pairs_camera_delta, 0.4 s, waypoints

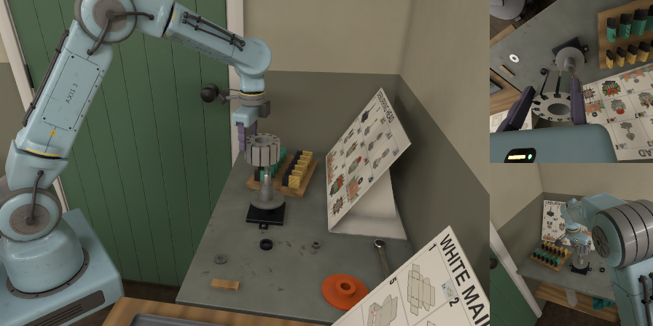R 20 -71 937, 1 88 48, 39 -44 81, 58. Camera 606, -1 -88 -47

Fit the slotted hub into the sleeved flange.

position x=+16 y=+38 z=+32 rotation rx=-0.4 ry=+1.0 rz=+0.4 grip=-9
